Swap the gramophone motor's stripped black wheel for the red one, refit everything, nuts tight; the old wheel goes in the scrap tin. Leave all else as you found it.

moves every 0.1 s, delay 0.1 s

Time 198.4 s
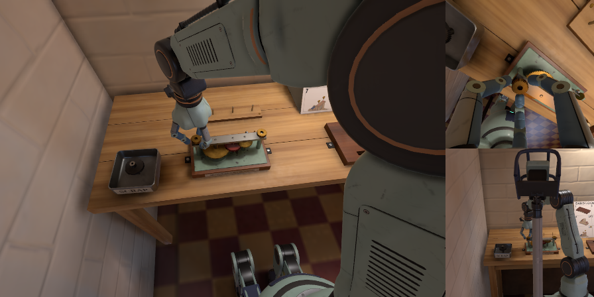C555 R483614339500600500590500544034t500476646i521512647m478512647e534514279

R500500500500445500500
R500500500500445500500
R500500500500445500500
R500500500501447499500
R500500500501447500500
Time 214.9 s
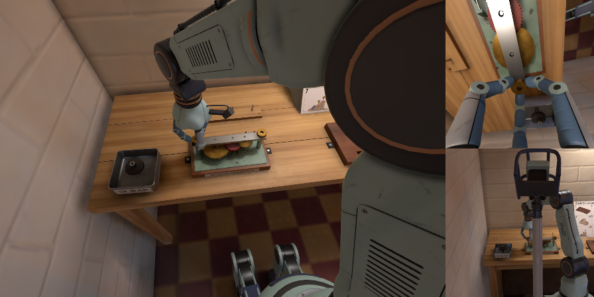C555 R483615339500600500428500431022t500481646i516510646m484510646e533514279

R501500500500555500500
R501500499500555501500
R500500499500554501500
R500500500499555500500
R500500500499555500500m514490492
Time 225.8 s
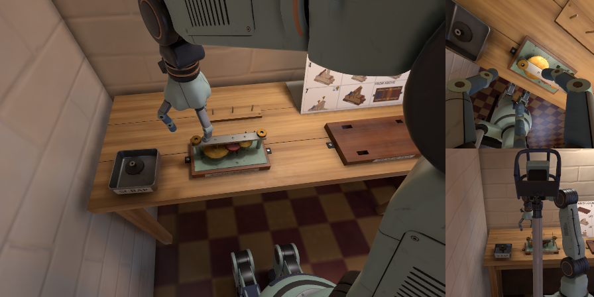C555 R484592334500600500599500517083t500450647i543525646m457525646e541508269

R502488489
R501492493
hold
hold
R500500500
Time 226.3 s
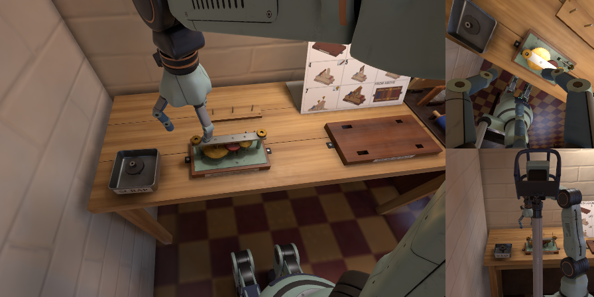C555 R485587329500600500599500517083t500450647i543525646m457525646e543507267

hold
hold
hold
hold
hold
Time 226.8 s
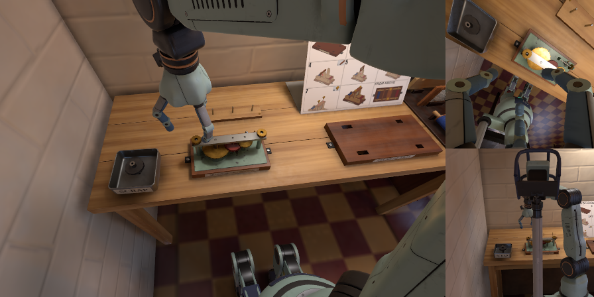C555 R485586329500600500599500517083t500450647i543525646m457525646e543507266

hold
hold
hold
hold
hold
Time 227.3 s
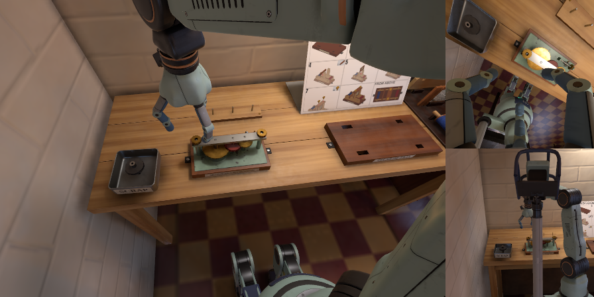C555 R485587329500600500599500517083t500450647i543525646m457525646e543507266

done
